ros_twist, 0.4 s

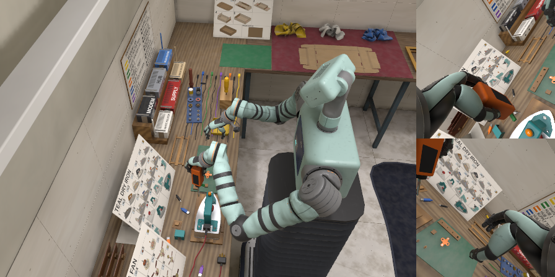R 396 -230 271, 0 0 -100, 100 0 0, 52, tips 12 7 105, 20 71 106, 5 71 105. L 452 -11 286, -2 1 -100, -97 26 2, 36, tips 12 -11 105, 20 -59 105, 6 -60 105. Base. Camera 289 884 1487, 8 -67 -74, -99 -11 -1

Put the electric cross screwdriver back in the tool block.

right_twist: {linear: {x: 0.000, y: 0.000, z: 0.000}, angular: {x: 0.00, y: 0.00, z: 0.00}}
right_gripper: {position: 0.052}
right_thumb: {thumb_x: 0.000, thumb_y: 0.000, thumb_z: 0.000}
right_index: {index_x: 0.000, index_y: 0.000, index_z: 0.000}
right_middle: {middle_x: 0.000, middle_y: 0.000, middle_z: 0.000}
left_twist: {linear: {x: 0.025, y: 0.092, z: 0.005}, angular: {x: -0.01, y: -0.01, z: 0.69}}
left_gripper: {position: 0.021}
left_thumb: {thumb_x: 0.000, thumb_y: 0.000, thumb_z: 0.000}
left_index: {index_x: 0.000, index_y: 0.000, index_z: 0.000}
left_middle: {middle_x: 0.000, middle_y: 0.000, middle_z: 0.000}
cmd_vel: {linear: {x: 0.000, y: 0.000}, angular: {z: 0.000}}
